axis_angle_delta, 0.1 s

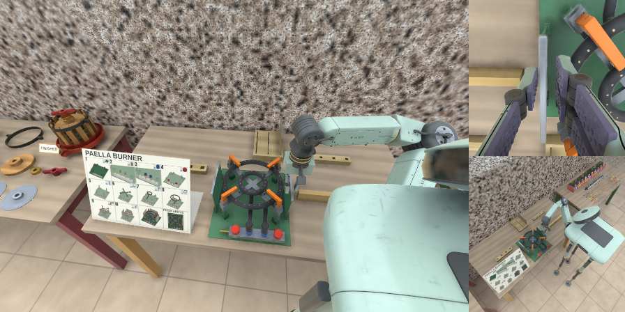R 448 184 178, 0 0 -100, -4 100 0, 19. Base. Camera -10 300 785, 68 13 -72, 15 -99 -3

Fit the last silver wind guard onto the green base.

position: 4.1 0.4 1.6; rotation: -0.05 -0.12 -0.99 0.5; gripper: 2.8
